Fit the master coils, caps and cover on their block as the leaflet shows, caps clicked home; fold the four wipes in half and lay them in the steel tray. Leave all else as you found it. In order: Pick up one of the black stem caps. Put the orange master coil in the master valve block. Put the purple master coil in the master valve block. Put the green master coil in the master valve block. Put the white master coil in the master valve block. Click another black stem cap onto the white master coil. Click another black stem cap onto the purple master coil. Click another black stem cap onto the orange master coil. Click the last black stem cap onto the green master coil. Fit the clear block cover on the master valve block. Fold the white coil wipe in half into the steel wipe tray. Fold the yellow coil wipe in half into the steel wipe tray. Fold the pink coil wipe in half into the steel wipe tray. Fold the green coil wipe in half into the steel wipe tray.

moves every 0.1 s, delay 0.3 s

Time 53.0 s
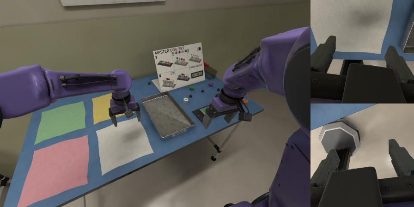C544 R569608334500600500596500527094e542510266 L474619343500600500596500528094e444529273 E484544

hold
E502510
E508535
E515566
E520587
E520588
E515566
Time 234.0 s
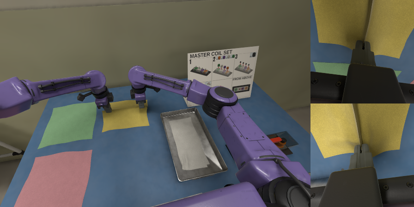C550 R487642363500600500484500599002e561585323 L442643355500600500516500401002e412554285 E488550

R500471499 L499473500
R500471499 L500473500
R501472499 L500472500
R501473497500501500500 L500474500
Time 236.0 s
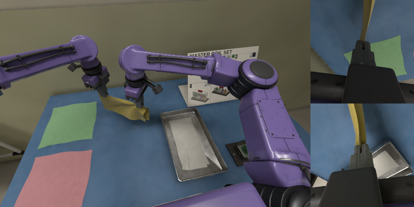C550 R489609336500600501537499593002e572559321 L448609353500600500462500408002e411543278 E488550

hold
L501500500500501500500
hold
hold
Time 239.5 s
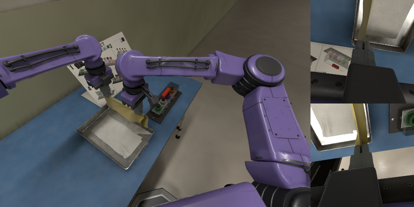C550 R489609329500600500554501584002e572556321 L451609353500600500446500416002e411544279 E488550

hold
hold
hold
hold
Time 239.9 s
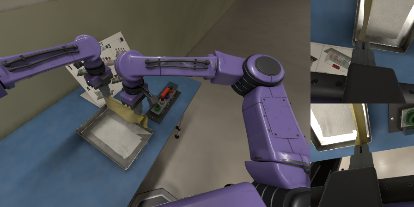C550 R489609329500600499554500584002e572556320 L450609353500600500447500416002e411544279 E488550

hold
hold
hold
hold
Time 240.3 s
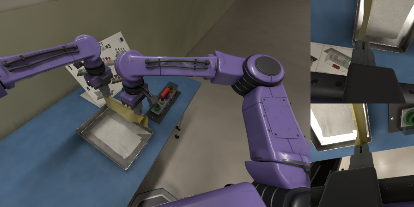C550 R489609329500600500554500584002e572556320 L450609353500600500447500415002e411544279 E488550

hold
hold
hold
hold
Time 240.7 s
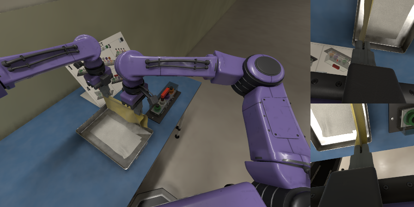C550 R489609329500600499554500584002e572556320 L450609353500600500447500416002e411544279 E488550

hold
hold
hold
hold
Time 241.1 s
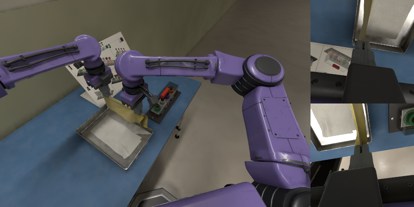C550 R489609329500600499554500584002e572556320 L450609353500600500447500416002e411544279 E488550

hold
hold
hold
hold
R499504500 L499504500
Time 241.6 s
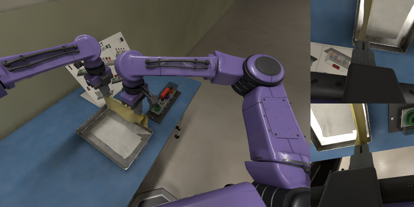C550 R489609329500600499554500584002e572556320 L450609353500600500447500416002e411544279 E488550

R498509501 L498509500
R496516502 L495516501
R494521502500499500500 L493521502
R493524501501499500500 L492524501501499500500
R493524500e493514504 L492524499
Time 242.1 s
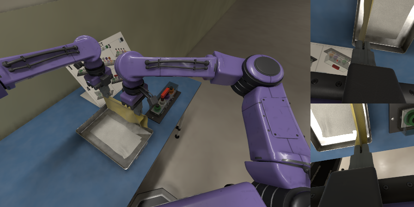C550 R488610329500600499554500584002e572556320 L450610353500600500446500416002e411544279 E488550

R493522496503500499500e492511503 L493522496503499499500
R493520492504500498500e489508502 L493520492504500497500
R492518489505500497500e486503501 L493517490505500496500
R491516487506500496500e484499500 L492516487506500496500
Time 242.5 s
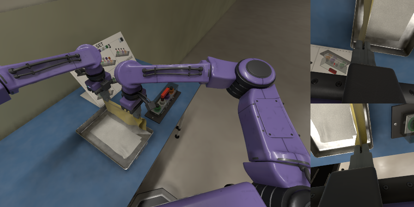C550 R486617329500600500553500585002e570560321 L448617353500600500447500415002e409547280 E488550

R491514487507500496500e483499500 L491514487507500496500
R491513486507500495500 L491514486507500496500
R491513486507500495500 L491513486507500495500
R491513485507500495500 L491513485507500495500
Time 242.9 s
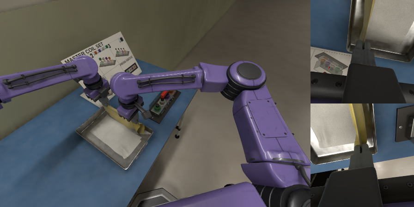C550 R484624326503600505553494585002e565561322 L445624350504600505447506415002e403549276 E488550

R491514485507500496500 L491513484507500495500
R491513485507500496500 L491514485507500496500
R491514485507500496500 L491514485507500496500e478513478
R492514485507500496500 L492515486506500496500
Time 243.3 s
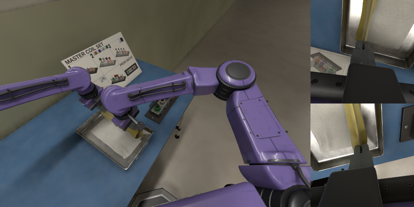C550 R481629322509599513552484584002e558561321 L442628345509599513448516416002e395551270 E488550

R492515486506500496500 L491515486506500496500
R491515486506500497500e475503494 L491516486506500496500
R491516486506500497500e476504494 L491516486506500496500
R492515486506500497500e475505493 L492515486506500496500
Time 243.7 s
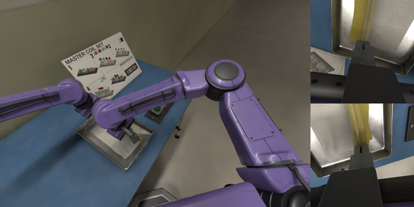C550 R478633317514597521551475582002e550559320 L439633340513597521449525418002e388554262 E488550

R492515487505500497500 L492515487505500497500
R493515487505500497500 L492515487505500497500
R493514488504500497500 L493514488505500497500
R493514488504500497500 L493513489504500497500
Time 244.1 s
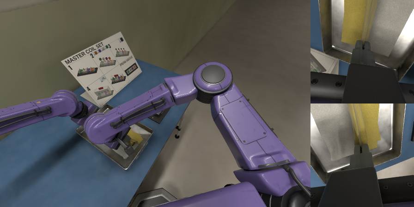C550 R475638312517594528550467580002e542560318 L437638336518594528450533420002e382559255 E488550

R493513489504500498500 L493513489504500498500
R493513489503500498500 L493513489503500498500
R494512490 L494513489
R494511490501500499500e488508495 L494512490
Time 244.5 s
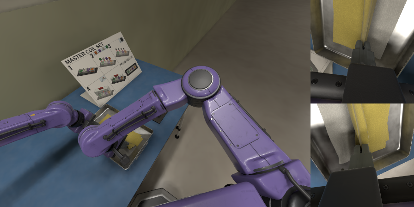C550 R472643308521592533549461578002e535561315 L434643332521592533452539422002e378563249 E488550

R496509492e492508497 L496509492
R497506494 L497506495
L498503497
hold
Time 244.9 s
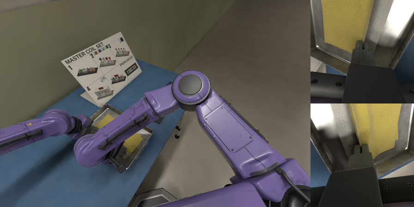C550 R470647305523591535548458577002e530563312 L432648328522591535452542423002e376566244 E488550

hold
L500500500
hold
hold
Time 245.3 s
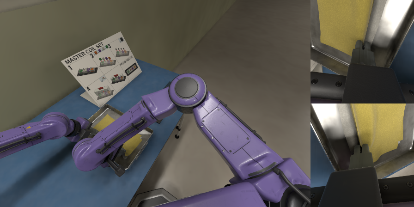C550 R469649303523591536548458577002e528564312 L431649327522591535452542423002e376567243 E488550

hold
R500500500500500500516 L500500500501500500516
hold
hold
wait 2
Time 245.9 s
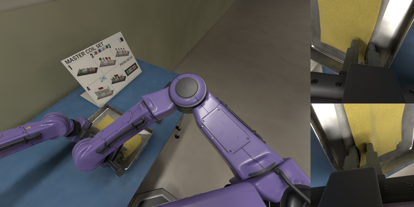C550 R469649303523591536548458577018e528564312 L431649327522591536452542423018e376567243 E488550

hold
R500498499 L500498499
R499496498 L499495498
R498492496 L498492497
R498489495 L498489496
R497487496 L498487496
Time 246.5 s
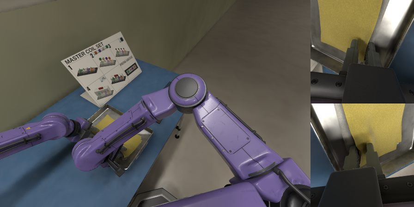C550 R469649303523591536548458577018e528564311 L431649326522591536452542423018e376567242 E488550

R497486497500500500504 L498486496499500500504
R497485498498500502500 L498484498497500502500
R498483500495500504509e513497507 L498484500494500503512
R499481503490500506500 L498482503490500506500
